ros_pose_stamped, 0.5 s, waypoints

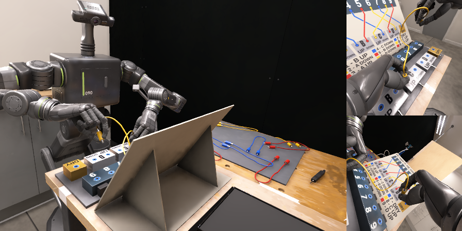R 502 -238 1033, 60 30 -74, 49 59 64, 6, tips 16 33 125, 23 52 125, 7 57 127, -10 40 65, -21 39 59. L 419 -54 932, -29 -49 -82, -86 50 1, 4, tips 17 -37 123, 24 -55 124, 6 -58 124, -10 -43 56, -22 -42 51. Base. Camera 996 -536 1292, -59 74 -32, 76 64 8
right_pose: {position: {x: 0.5022, y: -0.2376, z: 1.0332}, orientation: {x: 0.360, y: 0.860, z: 0.276, w: 0.234}}
right_gripper: {position: 0.0064}
right_thumb: {thumb_x: 0.0157, thumb_y: 0.0328, thumb_z: 0.1251}
right_index: {index_x: 0.0232, index_y: 0.0519, index_z: 0.1253}
right_middle: {middle_x: 0.0066, middle_y: 0.0565, middle_z: 0.1270}
right_ring: {ring_x: -0.0096, ring_y: 0.0403, ring_z: 0.0649}
right_little: {little_x: -0.0213, little_y: 0.0391, little_z: 0.0586}
left_pose: {position: {x: 0.4193, y: -0.0543, z: 0.9318}, orientation: {x: 0.477, y: -0.827, z: 0.146, w: 0.259}}
left_gripper: {position: 0.0038}
left_thumb: {thumb_x: 0.0169, thumb_y: -0.0374, thumb_z: 0.1233}
left_index: {index_x: 0.0237, index_y: -0.0547, index_z: 0.1242}
left_middle: {middle_x: 0.0064, middle_y: -0.0577, middle_z: 0.1238}
left_ring: {ring_x: -0.0101, ring_y: -0.0427, ring_z: 0.0557}
left_little: {little_x: -0.0220, little_y: -0.0422, little_z: 0.0505}
base: {forward: 0.0000, left: 0.0000, turn_left: 0.000}

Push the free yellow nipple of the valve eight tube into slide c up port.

right_pose: {position: {x: 0.5024, y: -0.2372, z: 1.0334}, orientation: {x: 0.361, y: 0.860, z: 0.276, w: 0.234}}
right_gripper: {position: 0.0000}
right_thumb: {thumb_x: 0.0148, thumb_y: 0.0377, thumb_z: 0.1240}
right_index: {index_x: 0.0231, index_y: 0.0519, index_z: 0.1251}
right_middle: {middle_x: 0.0063, middle_y: 0.0525, middle_z: 0.1254}
right_ring: {ring_x: -0.0096, ring_y: 0.0402, ring_z: 0.0650}
right_little: {little_x: -0.0211, little_y: 0.0392, little_z: 0.0586}
left_pose: {position: {x: 0.4123, y: -0.0573, z: 0.9213}, orientation: {x: 0.479, y: -0.849, z: 0.131, w: 0.182}}
left_gripper: {position: 0.0000}
left_thumb: {thumb_x: 0.0140, thumb_y: -0.0585, thumb_z: 0.1143}
left_index: {index_x: 0.0216, index_y: -0.0461, index_z: 0.1206}
left_middle: {middle_x: 0.0051, middle_y: -0.0446, middle_z: 0.1177}
left_ring: {ring_x: -0.0102, ring_y: -0.0428, ring_z: 0.0553}
left_little: {little_x: -0.0216, little_y: -0.0422, little_z: 0.0506}
base: {forward: 0.0000, left: -0.0001, turn_left: 0.000}
